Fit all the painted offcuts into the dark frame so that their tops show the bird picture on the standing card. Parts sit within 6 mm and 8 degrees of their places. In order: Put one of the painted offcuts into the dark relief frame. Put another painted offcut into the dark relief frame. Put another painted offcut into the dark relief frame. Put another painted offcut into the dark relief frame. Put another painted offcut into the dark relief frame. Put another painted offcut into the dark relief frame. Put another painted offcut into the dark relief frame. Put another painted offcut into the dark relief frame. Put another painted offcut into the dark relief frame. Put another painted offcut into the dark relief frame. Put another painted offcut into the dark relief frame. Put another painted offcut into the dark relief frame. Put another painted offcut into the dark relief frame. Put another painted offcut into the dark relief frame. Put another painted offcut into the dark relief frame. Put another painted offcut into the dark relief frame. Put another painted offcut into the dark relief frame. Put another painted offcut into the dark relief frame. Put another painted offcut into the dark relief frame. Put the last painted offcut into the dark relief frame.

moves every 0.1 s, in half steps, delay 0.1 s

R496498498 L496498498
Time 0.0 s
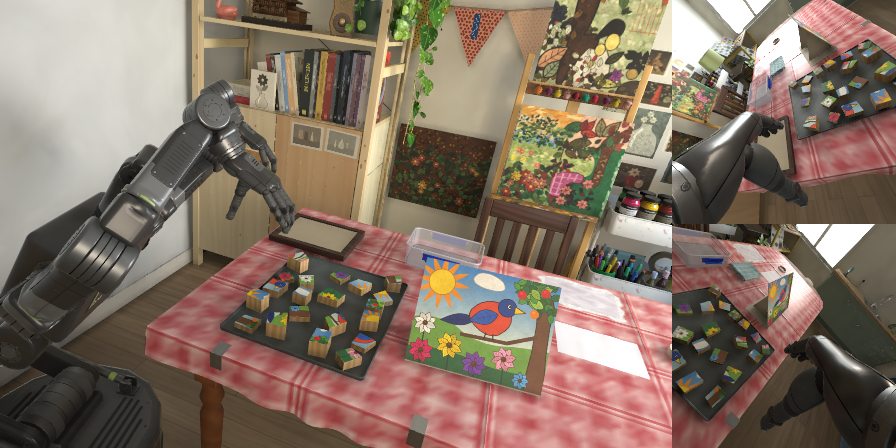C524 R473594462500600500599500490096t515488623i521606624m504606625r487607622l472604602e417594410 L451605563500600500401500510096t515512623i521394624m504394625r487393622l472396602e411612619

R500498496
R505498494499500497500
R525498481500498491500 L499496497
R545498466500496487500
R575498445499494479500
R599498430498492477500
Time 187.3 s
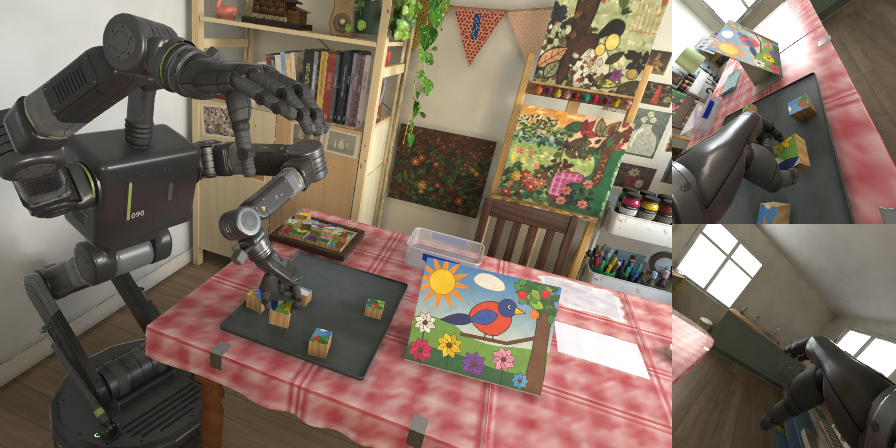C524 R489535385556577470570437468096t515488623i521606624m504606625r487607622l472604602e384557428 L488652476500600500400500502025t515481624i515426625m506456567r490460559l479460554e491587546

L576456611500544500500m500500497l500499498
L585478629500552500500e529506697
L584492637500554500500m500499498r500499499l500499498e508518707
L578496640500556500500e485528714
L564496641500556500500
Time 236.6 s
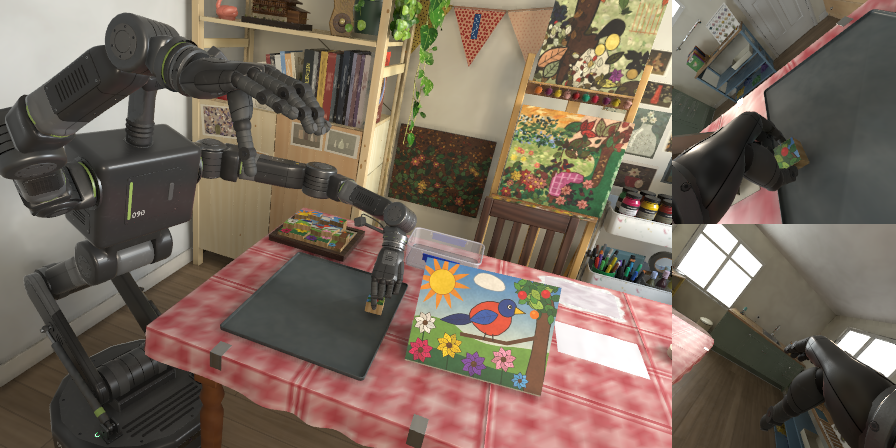C524 R489535386556577470571437468096t515488623i521606624m504606625r487607622l472604602e384557428 L546659503500600500523500597021t515478624i515428625m506456567r490460559l479460553e500610579

L491426556500458500500
L491454575500444500500
L489476585500434500500m500499498r499499499l500499499
L487492593500428500500
L486496595499426502500
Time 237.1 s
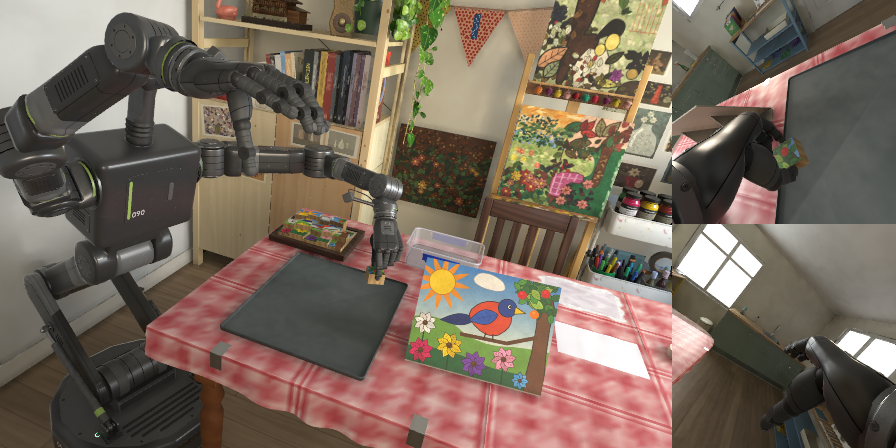C524 R489534386556577470571437468096t515488623i521606624m504606625r487607622l472604602e384557428 L544647518500600500483500599021t515478624i515428625m506456564r490459557l479459551e497602601

L486498595497424501500r500498499
L488496592500426500500
L487498593500426500500
L488496592500426500500
L489498594499426502500
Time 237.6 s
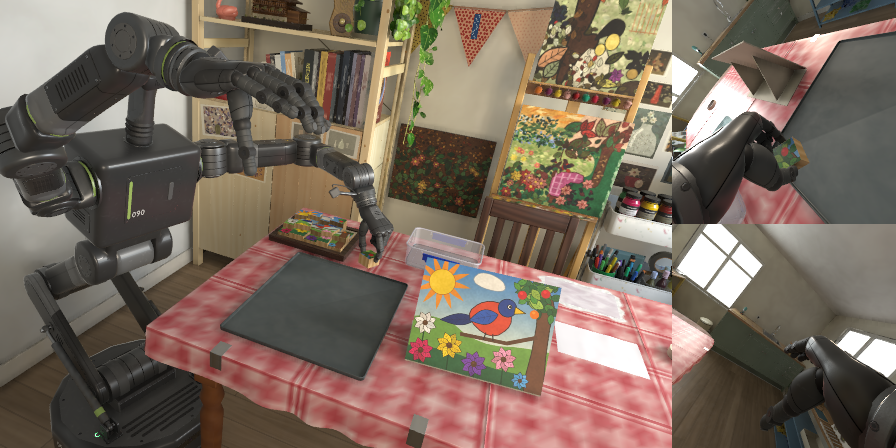C524 R489534386556577470571437468096t515488623i521606624m504606625r487607622l472604602e384557428 L542647540500600500430501572022t515478624i515428625m506455563r490457556l478458551e486601625

L489498594501426503500
L489498594501426503500
L487498593502426501500
L487496593500426500500
L487496593502426501500
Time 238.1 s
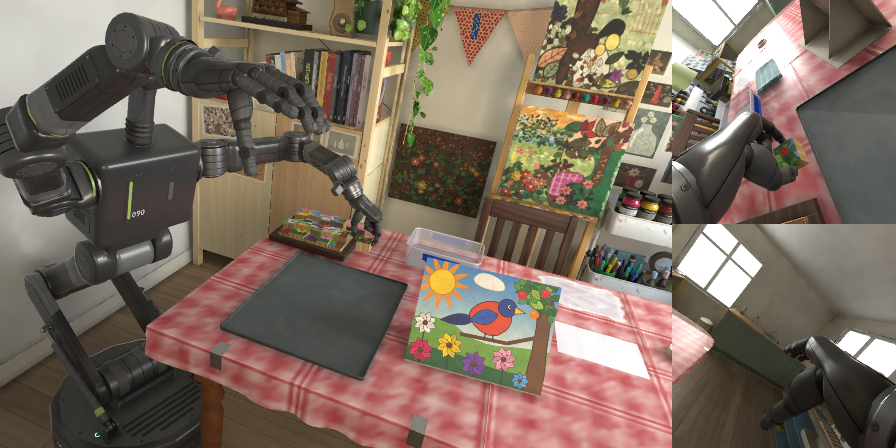C524 R489534386556577470571437468096t515488623i521606624m504606625r487607622l472604602e384557428 L539647563500600499402500520022t515478624i515428625m506455563r490457556l478458551e477603637

L487498593502424501500
L487498593502424501500
L489498594502426501500
L489498594501426503500
L487498593501426503500
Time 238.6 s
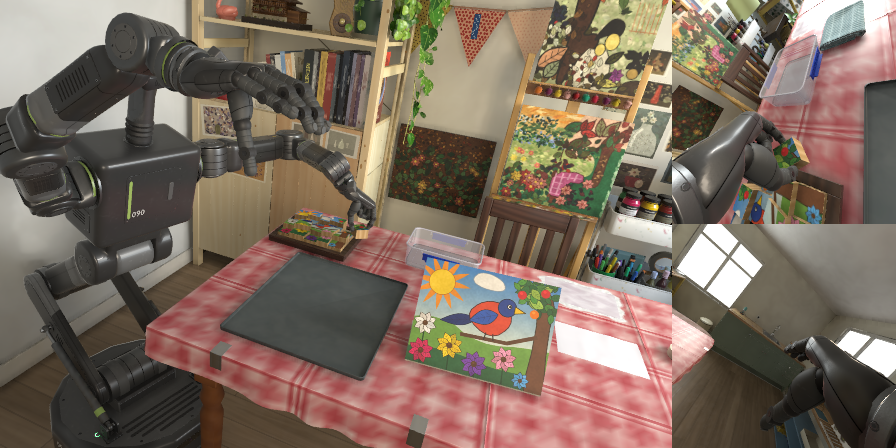C524 R489535386556577470571437468096t515488623i521606624m504606625r487607622l472604602e384557428 L537647585501600499408500461022t515478624i515428625m506455563r490457556l478458551e471603642

L487498593502426501500
L487498593502426501500
L489498590502428501500
L488500581501436503500
L491506566501448503500
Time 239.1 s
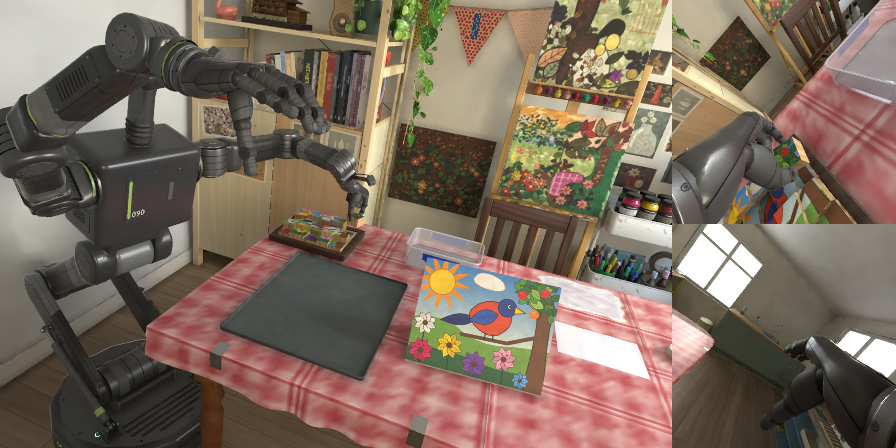C524 R489534386556577470571437468096t515488623i521606624m504606625r487607622l472604602e384557428 L534647606500600500445500416022t515478624i515428625m506455563r490457556l478458551e468603645

L492510545500464500500
L495512524500480500500
L496510509500492500500
L496504503
hold
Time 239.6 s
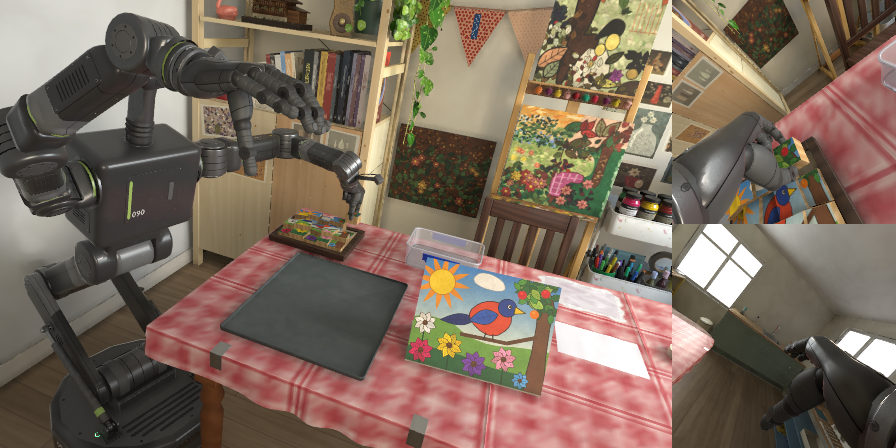C524 R489535386556577470571437468096t515488623i521606624m504606625r487607622l472604602e384557428 L533650614500600499465499406022t515478624i515428625m506455563r490457556l478458551e467603645

hold
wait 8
L497498496503498499500
L496500494503496499500
L496508494
L497516496
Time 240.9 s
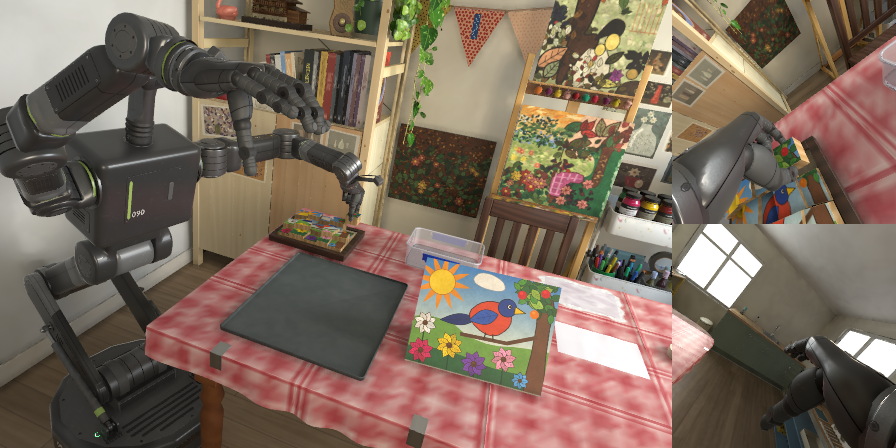C524 R489534386556577470571437468096t515488623i521606624m504606625r487607622l472604602e384557428 L533650614500600500466500406022t515478624i515428625m506455563r490457556l478458551e467603645

L498522499
L498524499
L497526501
L496526500
L495518497
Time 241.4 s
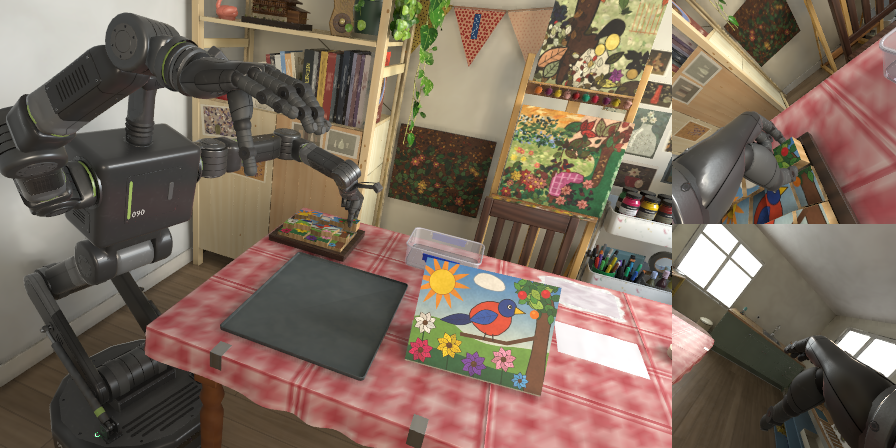C524 R489534386556577470571437468096t515488623i521606624m504606625r487607622l472604602e384557428 L533656614500600501467500406022t515478624i515428625m506455563r490457556l478458551e468604645

L492508494
L494504495
L495506497
L498506499
L498506499
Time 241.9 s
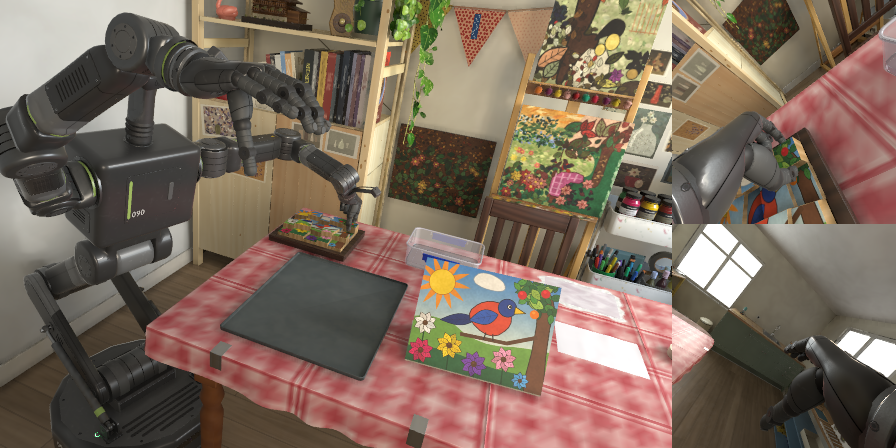C524 R489534386556577470571437468096t515488623i521606624m504606625r487607622l472604602e384557428 L532659613500600501467501406022t515478624i515428625m506455563r490457556l478458551e468604645

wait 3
Lt501487497i502514497
Lt500495499i500505499
Lt500501500i500499500
Lt500501500
Lt500502500i500498500
Lt500502500i500498500
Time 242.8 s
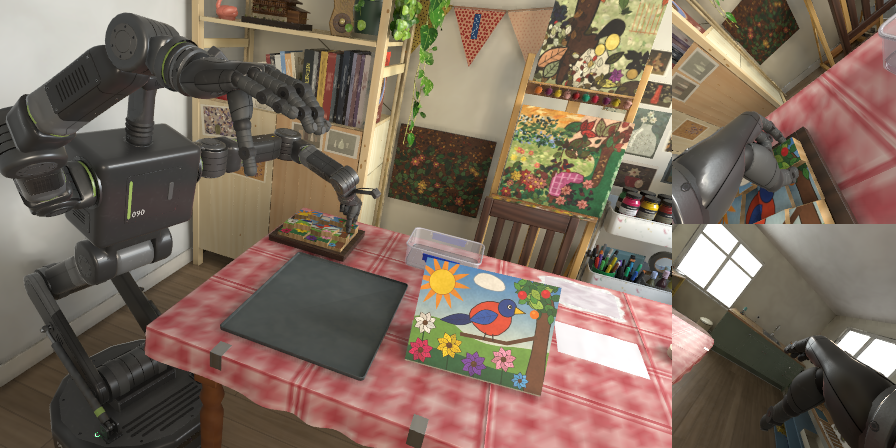C524 R489535386556577470571437468096t515488623i521606624m504606625r487607622l472604602e384557428 L532660613500600500467500406025t515481624i515425625m506455563r490457556l478458551e468604644

Lt500504500i500496500
Li500497500m500500501
Li500499500m500501505r500501502l500501501
Lm500500506r500502506l500502505
L497494501m500500506r500502504l500502504
L497482501m500500506r500502507l501502504
